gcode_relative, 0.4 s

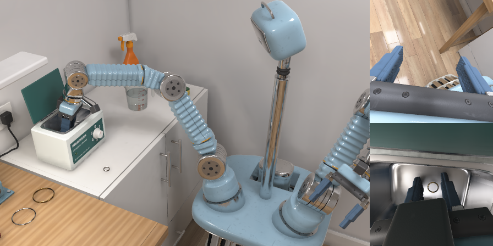R 328 -645 90, 8 -28 -96, -96 -28 0, 33. L 352 253 115, 61 -42 -68, -48 -87 11, 94. Camera 1245 274 921, -75 -37 -55, -45 89 0

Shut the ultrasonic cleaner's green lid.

T1 G91 G1 X-0.1 Y0.4 Z1.3 A-0.1 B0.1 C0.0 S33.4
